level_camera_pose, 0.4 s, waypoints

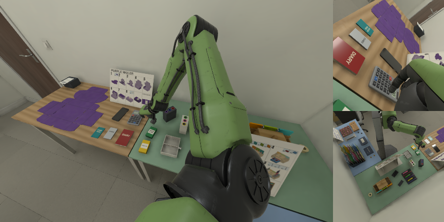R -110 540 456, 12 97 23, -91 2 41, 46, tips 15 5 124, 15 88 125, 6 44 74, -10 40 66. Base. Head -49 46. Camera 708, 0 72 70, 100 0 0
R472635364512597523409502541046t500500500i500500500m500500500r500500500 B500500500 E500500

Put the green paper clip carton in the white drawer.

R472661364511597523409500541046t500501500i500499500r500500501
